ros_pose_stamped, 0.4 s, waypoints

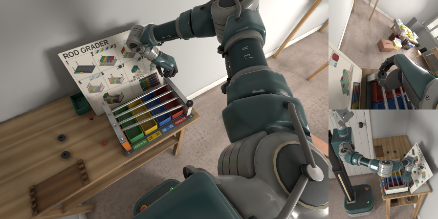R 538 -318 118, 1 -1 -100, -49 -87 0, 22, tips 15 29 124, 24 66 125, 6 66 125, -10 42 56, -22 42 51. Base. Head -32 59. Camera 111 -40 629, 44 -27 -85, -53 -85 0
pose: {position: {x: 0.5384, y: -0.3177, z: 0.1181}, orientation: {x: 0.967, y: -0.253, z: 0.005, w: 0.003}}
gripper: {position: 0.0218}
thumb: {thumb_x: 0.0147, thumb_y: 0.0288, thumb_z: 0.1239}
index: {index_x: 0.0237, index_y: 0.0655, index_z: 0.1252}
middle: {middle_x: 0.0065, middle_y: 0.0658, middle_z: 0.1248}
ring: {ring_x: -0.0097, ring_y: 0.0422, ring_z: 0.0561}
little: {little_x: -0.0220, little_y: 0.0422, little_z: 0.0509}
base: {forward: 0.0000, left: 0.0000, turn_left: 0.000}
head: {pan: -0.559, tilt: 1.022}

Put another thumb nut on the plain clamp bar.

pose: {position: {x: 0.5386, y: -0.3204, z: 0.1161}, orientation: {x: 0.968, y: -0.253, z: 0.003, w: 0.002}}
gripper: {position: 0.0077}
thumb: {thumb_x: 0.0158, thumb_y: 0.0417, thumb_z: 0.1203}
index: {index_x: 0.0228, index_y: 0.0591, index_z: 0.1231}
middle: {middle_x: 0.0063, middle_y: 0.0594, middle_z: 0.1229}
ring: {ring_x: -0.0098, ring_y: 0.0424, ring_z: 0.0560}
little: {little_x: -0.0215, little_y: 0.0415, little_z: 0.0516}
base: {forward: 0.0000, left: -0.0001, turn_left: 0.000}
